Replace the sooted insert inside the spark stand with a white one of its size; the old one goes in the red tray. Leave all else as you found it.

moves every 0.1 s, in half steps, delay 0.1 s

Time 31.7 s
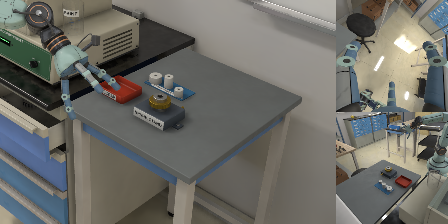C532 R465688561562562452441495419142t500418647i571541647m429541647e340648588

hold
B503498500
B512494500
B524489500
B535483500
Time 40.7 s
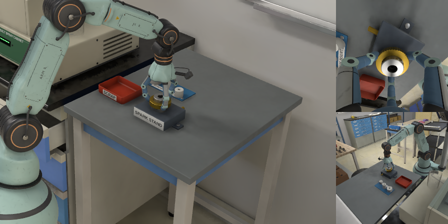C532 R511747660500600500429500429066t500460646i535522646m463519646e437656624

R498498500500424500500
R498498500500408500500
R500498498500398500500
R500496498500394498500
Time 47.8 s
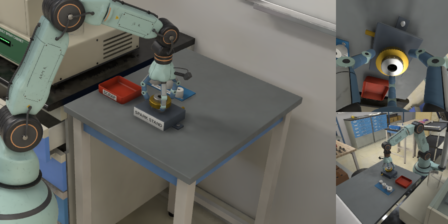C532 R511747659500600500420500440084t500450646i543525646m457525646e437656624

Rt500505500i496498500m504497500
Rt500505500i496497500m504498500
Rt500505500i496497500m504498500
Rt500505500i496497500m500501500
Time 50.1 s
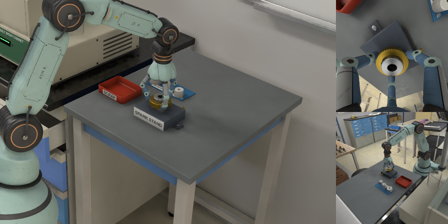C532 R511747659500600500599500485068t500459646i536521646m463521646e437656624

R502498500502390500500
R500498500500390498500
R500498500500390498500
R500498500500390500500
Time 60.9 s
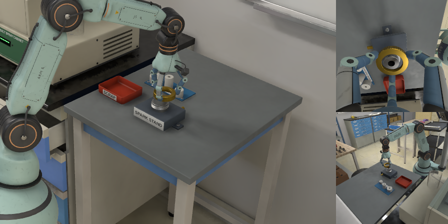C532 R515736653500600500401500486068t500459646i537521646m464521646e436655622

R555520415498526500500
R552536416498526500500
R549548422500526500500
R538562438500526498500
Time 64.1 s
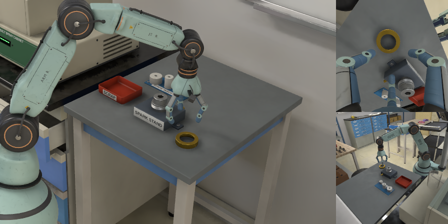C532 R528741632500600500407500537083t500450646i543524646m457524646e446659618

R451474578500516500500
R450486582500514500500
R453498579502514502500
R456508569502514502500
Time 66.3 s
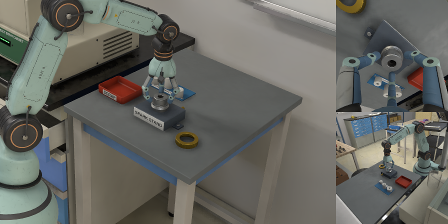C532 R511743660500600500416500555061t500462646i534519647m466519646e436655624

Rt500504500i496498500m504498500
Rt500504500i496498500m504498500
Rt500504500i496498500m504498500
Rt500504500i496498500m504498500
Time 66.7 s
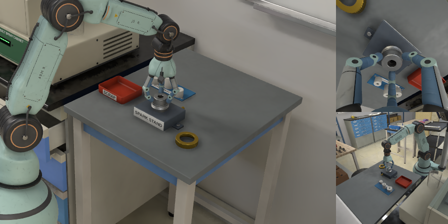C532 R511743660500600500416500555049t500468646i528516646m471517646e436655624

Rt500499500i496498500m504498500
Ri500499500m504498500
Rt500503499i497498499m502498499
Rt500509498i491494497m509495497
Rt500514496i484491494m514492494
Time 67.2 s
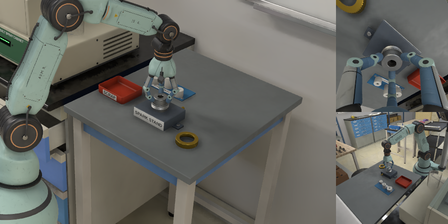C532 R511743660500600500416500555044t500469646i526515647m475514647e436655624

Rt500514496i483490493m516491493
R500496500
R500488500m516491493
R500480500t500512495
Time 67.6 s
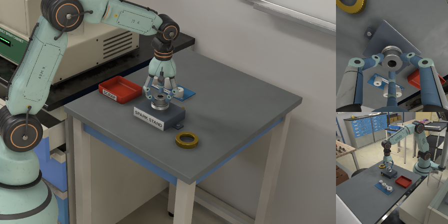C532 R511743660500600500416500555041t500472646i525515646m476514646e436655624

R500474500
R508470500500502500500
R525470499500504500500
R547478499500508500500
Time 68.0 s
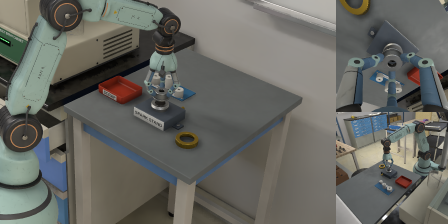C532 R512737660500600501417500556041t500472646i525515646m476514646e435655623

R573486500500512500500
R590500499500514500500
R598514500500516500500
R596528500500516500500
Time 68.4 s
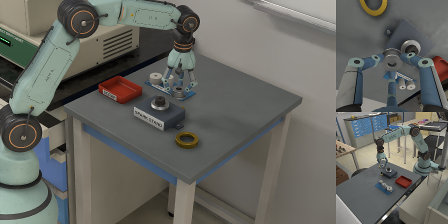C532 R529735659500600500422499563041t500472646i525515646m476514646e447661626

R592544499500514500500
R576558498500514498500
R555570498500514498500
R535566500498514498500
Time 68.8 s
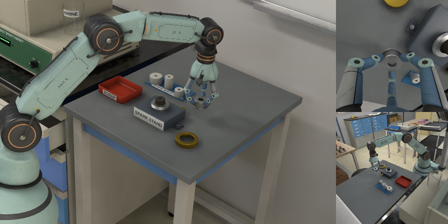C532 R547746659499600500430499571041t500472646i525515646m476514646e465675629

R518554499498510498500
R506538501500506498500
R500524500
R498514500
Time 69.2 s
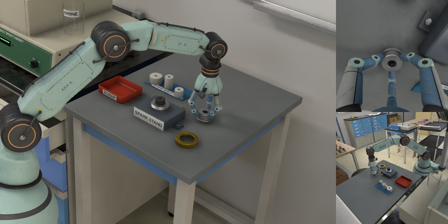C532 R551757659500600500435500576041t500472646i525515646m476514646e470681631

Rm516492493
hold
hold
R500500500t500506498i492495497m508496497
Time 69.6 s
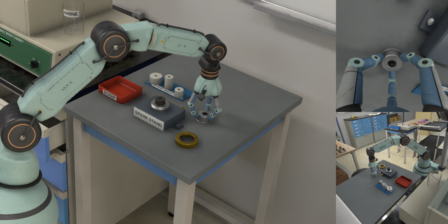C532 R550758659500600500435500576041t500471646i525515646m476514646e470681631

Rt500499500i499500500m500499500
Rt500498500i502501500m498501500
Rt500496500i503502500m497502500
Rt500495500i505503500m495503500
Rm495503500
hold
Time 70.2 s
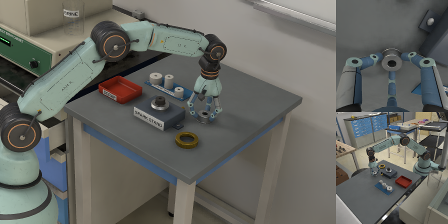C532 R550758659500600500435500576049t500467646i528517647m472516646e470681631

hold
hold
hold
R500490500
R500476500
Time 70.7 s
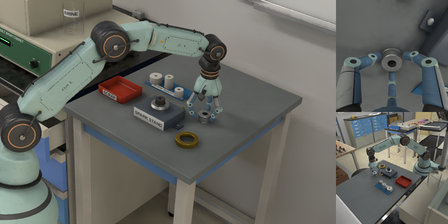C532 R550758659500600500435500576056t500465646i531518647m469518646e470681631

R494458501500504500500
R484440499500508500500
R464430499500512500500
R437434500500516500500
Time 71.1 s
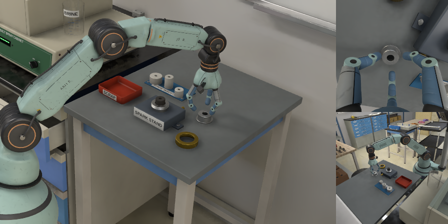C532 R549749659500600500437500578056t500465646i531518647m469518646e467678630

R412446502500518500500
R400464504500516502500
R396482503500518502500
R398500501500518502500
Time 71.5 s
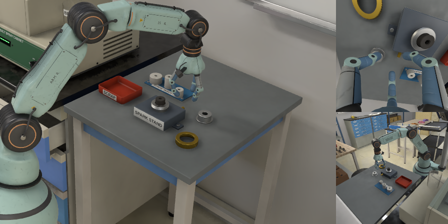C532 R534738659501600500446500584056t500465646i531518647m469518646e451664627

R413514500500516502500
R439528501500514502500
R467534500500510502500
R487532502
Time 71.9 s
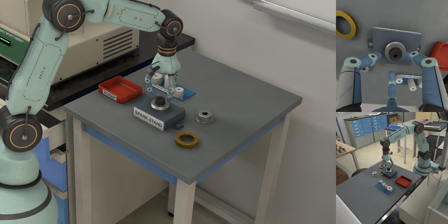C532 R514739659501600500457500590056t500465646i531518647m469518646e437656624

R498522502
R500510500
hold
hold
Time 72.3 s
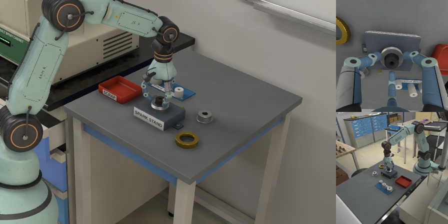C532 R511745660500600500460500592056t500465646i531518647m469518646e437656624

Rt500504500i495497500m504498500
hold
Rt500504500m504498500
Rt500504500i495497500m504498500
Rt500504500i495497500m504498500
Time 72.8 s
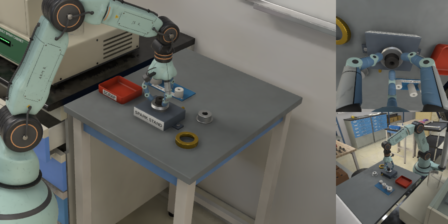C532 R511745660500600500460500592048t500468646i527516647m472517646e437656624

Rt500504500m503498500
Rt500504500i495497499m503498500
Rt500504501i495497500m503498501
Rt500504500m503498500
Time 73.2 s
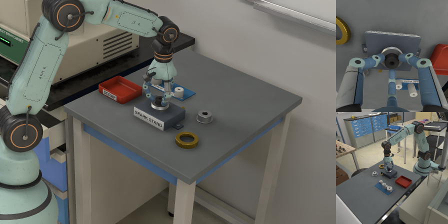C532 R511745660500600500460500592037t500473646i521513647m476514646e437656624

Rt500505500i496497500m504497500
Rt500500499i501500500m505497500
Rt500499500
Rt500504498i494496497m503498498
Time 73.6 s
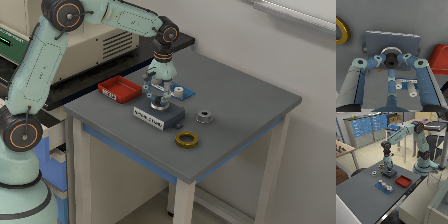C532 R511745660500600500460500592031t500476647i519512647m480512647e437656624

R500502500t500510497i487493495m508496496
Rt500512496i485492494m510494495
Ri487492494
R500492500m511494495
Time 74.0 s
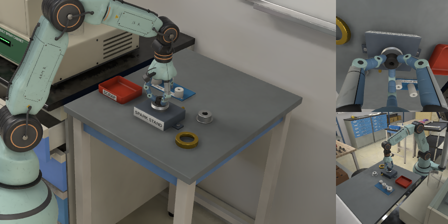C532 R511745660500600500460500592028t500477646i518511647m481511646e437656624

R500480500
R500468500
R502460500
R495462505502500498500
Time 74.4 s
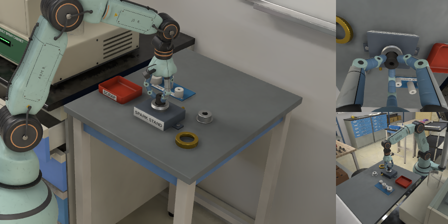C532 R511741660500600500460500592028t500477646i517511647m481511646e436655623

R483474515507502495500
R465484532512504492500i489491494
R452488550516506489500
R440492562521506488500
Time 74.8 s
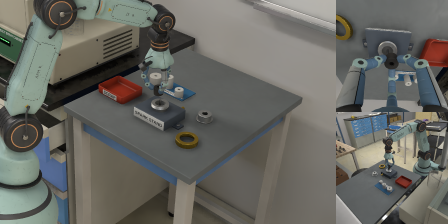C532 R507735663503600505461497592028t500477646i517511647m481511646e430653621

R432498569521506488500i488490494m512494494
R430504570521506488500t500512495i486490492m514493493
R430508570521504488500t500513495i485489492m515492493
R430514570521504488500t500514494i484489491m515492492
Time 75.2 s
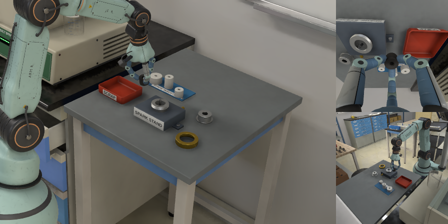C532 R495735676513598517464488593028t500477646i518510647m481511646e419649616

R432522569522506490500
R438530562522506490500
R450536550522506490500
R467536533520504490500
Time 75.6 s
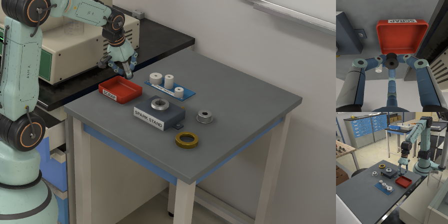C532 R479739693524591533467476591027t500478646i518510647m481511646e414648611

R485530515516502493500
R493518505509502496500
R498508500505502497500t500512495i486490492m512493494
Rt500510496i489491494m510495496
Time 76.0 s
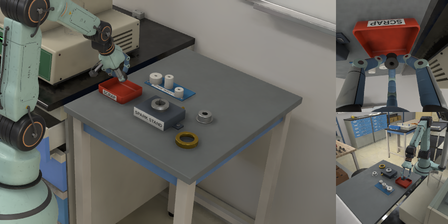C532 R475745698530585542468467589027t500477646i518510647m481511646e413648610

R500502500
hold
hold
hold
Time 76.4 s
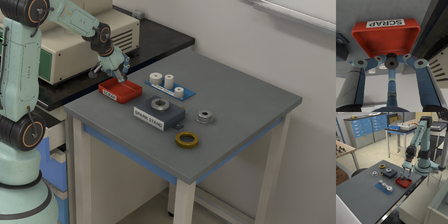C532 R475746698531585543468467589028t500477646i518510647m481511646e413648610

R502510498
R502522498
R505534497
R505536497
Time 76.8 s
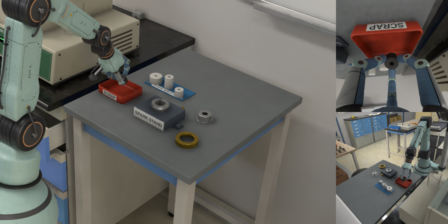C532 R475749698531585543468467589028t500477646i518510647m481511646e414648611

R502530498
R502520500
R500510500
R500504498
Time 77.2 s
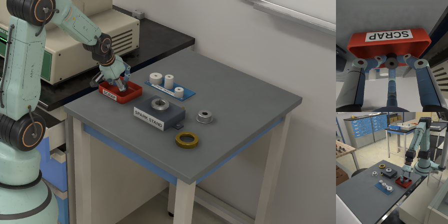C532 R476755698531585543468467589028t500477646i518510647m481511646e417649615

hold
R500500500
Rt500508497i491493496m507495497
Rt500503499i497498499m503498499
Rt500499500i501500500m499501500
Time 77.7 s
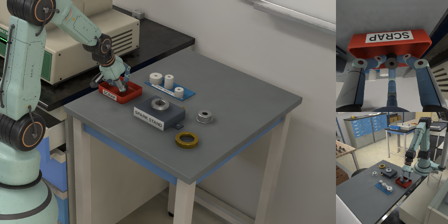C532 R476755698531585543468467589028t500477646i518510647m481511646e417649615

Rt500497500i503501500m497502500
Rt500495500i504502500m496503500
Rt500494500i507504499m495503500
Rt500496500i505503500
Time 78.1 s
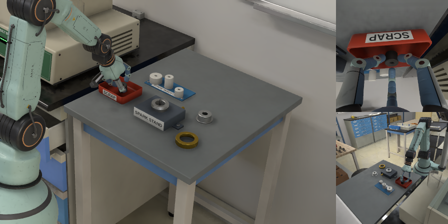C532 R476755698531585543468467589034t500474647i521512647m478513646e417649615

Rt500499500i503502500
hold
hold
R500496500
R500482500
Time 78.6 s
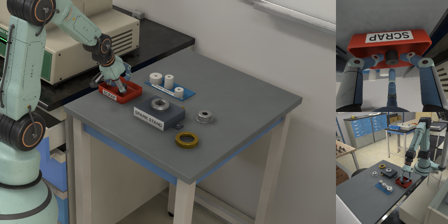C532 R476755698531585543468467589043t500470647i526515647m475515646e417649615

R502466500
R520460500493496503500
R543462500486494508500
R571472501480492510500
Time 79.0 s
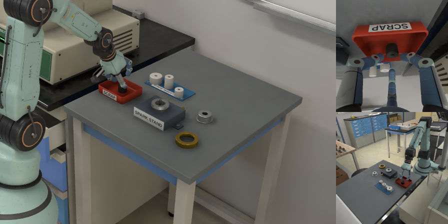C532 R477749698530586542467468589043t500470647i526515647m475515646e415648613

R596478500476490510500
R608486498475488512500
R612490499475488512500
R612496499475488512500
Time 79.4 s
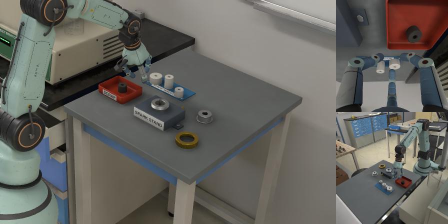C532 R496744697519594528462481590043t500470647i526515647m475515646e426652624

R612500499475488512500
R602504501475488514500
R586508500477488512500
R557512501482490511500
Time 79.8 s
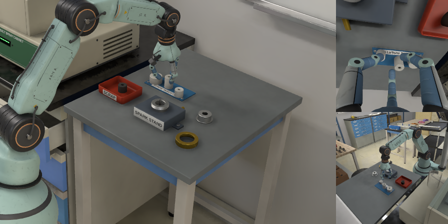C532 R520744696507599511455493589043t500470647i526515647m475515646e448666638

R533510500486492508500
R514506501493496505500
R504502501
R500500500498500500500
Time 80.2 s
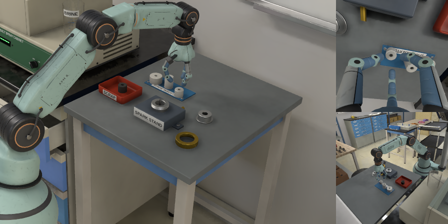C532 R528746696499600501450499587043t500470647i526515647m475515646e459678644

hold
hold
hold
R500514500
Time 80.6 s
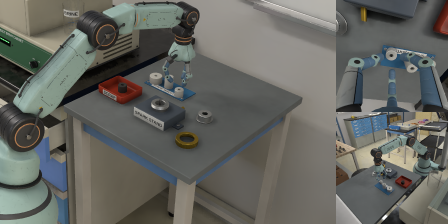C532 R528746696499600500450500587043t500470647i526515647m475515646e459679645

R502528500
R502538500
R502542500500500498500
R502532500
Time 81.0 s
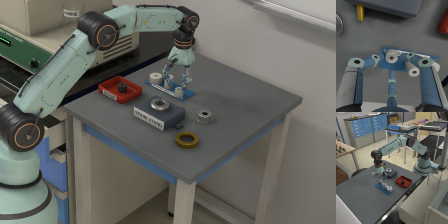C532 R529751696499600500450500587043t500470647i526515647m475515646e460679645

R500520500
R500508500
hold
hold
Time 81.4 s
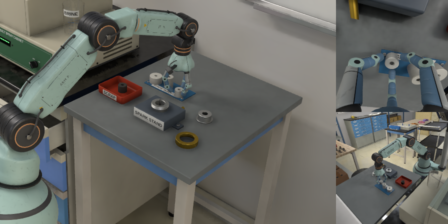C532 R529756696500600500450500587043t500470647i526515647m475515646e460680645

Rt500506500i495497500m504497500
hold
Rt500506500i495497500m504498500
Rt500506500i495497500m504498500
Rt500506500i495497500m504498500
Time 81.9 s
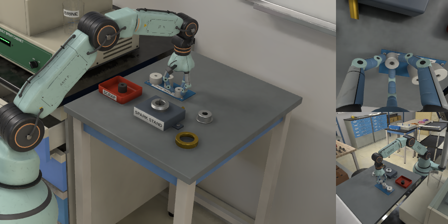C532 R529756696500600500450500587034t500476647i522512647m478513646e460680645

Rt500501500i499500500m501499500
R500502500t500505497i493496496m506496497
Rt500510495i487492493m512493494
Rt500514493i483490490m517490491
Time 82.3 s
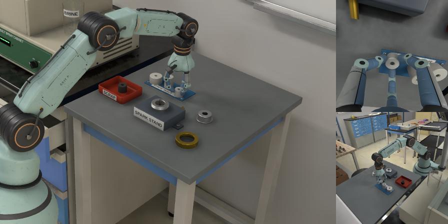C532 R529756696500600500450500587029t500479647i519511647m479512647e460680645

Rt500513494i483490491m516491492
R500488500
R500470500
R497452495500498500500
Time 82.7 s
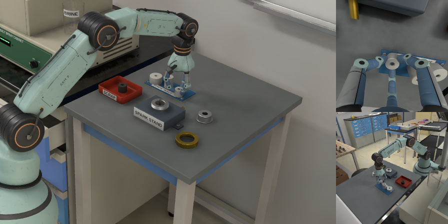C532 R529755696500600500450500587027t500480646i518511646m480512646e460680645

R494440489500496500500
R485436471500492500500
R475438449500488500500
R466446431500488502500
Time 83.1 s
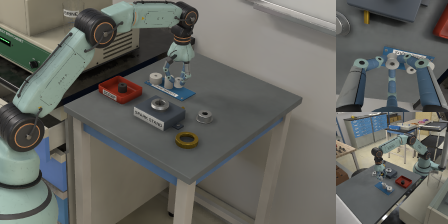C532 R527743693500600500447500585027t500480646i518511646m480512646e457675642

R460460419500488502500
R459476415500488500500
R457488413500486500500
R460500421500486502500
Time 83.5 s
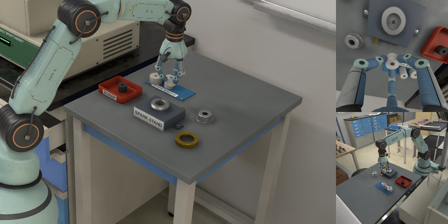C532 R520735678500600501440500580027t500480646i518511646m480512646e445662631

R468510433498488502500
R477516451498490500500
R487516473498490500500
R494512489
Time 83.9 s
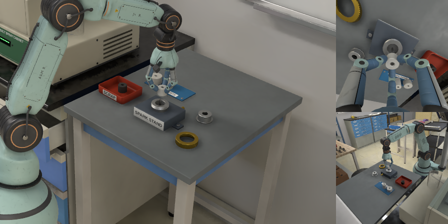C532 R512736661500600501432500573027t500480646i518511646m480512646e435655623

R500506498500498502500
R500502500
R500500500
hold
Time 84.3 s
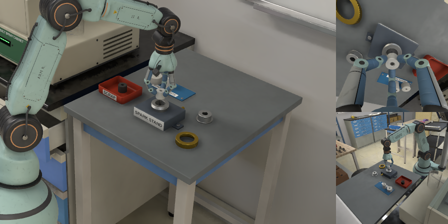C532 R511738660499600500430499571027t500480646i518511646m480512646e435655623

R500502500
R502504500
R502508500
R502514500
